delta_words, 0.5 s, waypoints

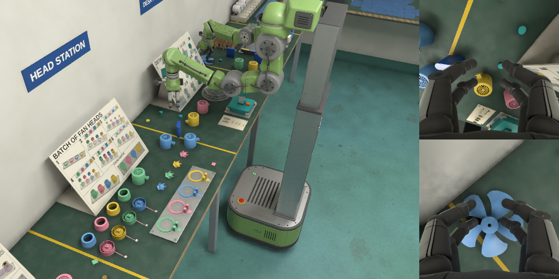R -18 1163 2251, -19 92 34, 86 -1 51, 40, tips 18 -28 147, 18 28 146, -18 27 147, -18 -28 146. L -150 1073 1570, 0 100 0, -12 0 99, 39, tips 18 28 146, 18 -27 147, -18 -28 146, -18 28 147. Base. Camera 1197, 2 64 77, 100 -3 0

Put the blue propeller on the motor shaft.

R down 6 near 1 tipaway 0 close 12t500509500i500492500m500491500r500508500 L right 0 open 1t500500501i500501500m500500500r500500499 B500500500
